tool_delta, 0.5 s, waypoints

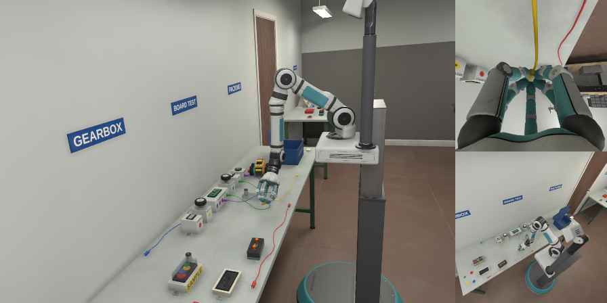R 134 723 1542, -36 77 -53, 14 -52 -84, 12, tips 0 -18 145, 17 -1 145, 7 9 143, -8 10 144, -12 -4 143. Base. Camera 843, -2 28 96, 100 8 0

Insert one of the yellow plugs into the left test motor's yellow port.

R410483519522469545497t500503499i493498498m499499500r501499499l501501499 B500500500
